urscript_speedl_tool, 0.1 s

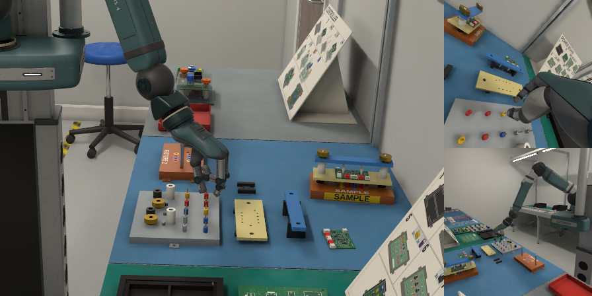R 1 606 1345, 5 100 -3, 86 -6 -51, 8, tips 15 30 125, 15 62 125, 6 44 74. Base. Camera 679, 1 36 93, 100 -4 0

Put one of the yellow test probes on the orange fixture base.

speedl(in_tool([-0.005, -0.011, 0.109, -0.11, -0.02, 0.08]), a=5)
rq_move(233)
set_thumb([0.000, 0.000, 0.000])
set_index([0.000, 0.000, 0.000])
set_middle([0.000, 0.000, 0.000])
set_base([0.000, 0.000, 0.00])
